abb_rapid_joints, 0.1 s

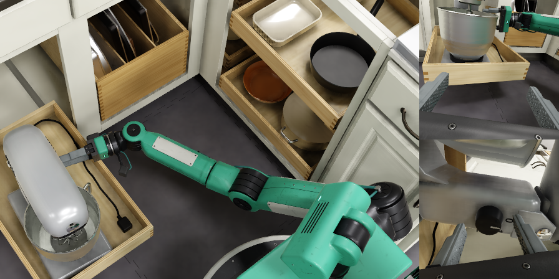R joints 48 -16 -18 39 87 -50 -16, 763 214 162, 28 96 -10, -27 17 95, 66. L joints -57 5 30 133 -64 37 -96, 285 346 130, 93 -33 -13, -34 -94 -4, 110. Torso joints 74. Camera -41 509 1757, 34 -37 -87, -62 -78 9
T_ROB_R: MoveAbsJ [47.8,-16.1,-18.0,38.6,87.3,-50.0,-15.7], vmax, fine, tool0;
T_ROB_R: g_MoveTo 65.6;
T_ROB_L: MoveAbsJ [-57.2,5.3,29.8,133.4,-63.9,36.5,-95.6], vmax, fine, tool0;
T_ROB_L: g_MoveTo 110.0;
Set_torso [73.6];

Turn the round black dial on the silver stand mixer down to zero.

T_ROB_R: MoveAbsJ [42.6,-11.2,-20.2,51.0,85.4,-51.9,-8.1], vmax, fine, tool0;
